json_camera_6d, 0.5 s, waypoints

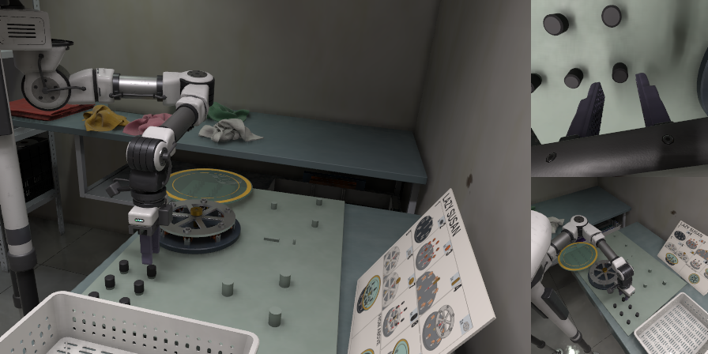R -246 163 934, -7 93 36, 9 -36 93, 36. Base. Camera 579, 7 -93 -36
{"arm": {"position": [-0.246, 0.163, 0.934], "rotation": [-0.994, -0.094, 0.062, 0.092, -0.357, 0.930], "gripper": 0.036}, "base": [0.000, 0.000, 0.000]}

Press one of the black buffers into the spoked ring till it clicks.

{"arm": {"position": [-0.247, 0.182, 0.941], "rotation": [-0.994, -0.094, 0.064, 0.094, -0.355, 0.930], "gripper": 0.036}, "base": [0.000, 0.000, 0.000]}
